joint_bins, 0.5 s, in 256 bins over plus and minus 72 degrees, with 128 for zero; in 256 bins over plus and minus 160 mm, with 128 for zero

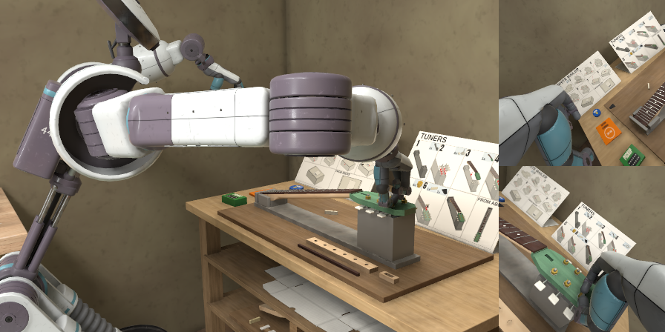R joints 132 64 -112 115 67 -44 38, 728 -250 168, 6 3 -100, 92 40 6, 0, tips 24 44 133, 27 72 136, 9 54 82. L joints 115 97 -67 121 85 -73 26, 562 517 352, 0 0 -100, -100 0 0, 42, tips 22 -16 147, 21 -101 148, 9 -55 93. Torso joints 424. Base. Camera -19 -1274 566, 33 92 -23, 94 -35 -4

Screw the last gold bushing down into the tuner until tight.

123 114 133 136 99 72 217 0 128 128 128 128 127 128 128 129 126 128 128 127 128 128 129 128 89 128 128 128 128 128 128 128 128 128 130 128 128 128
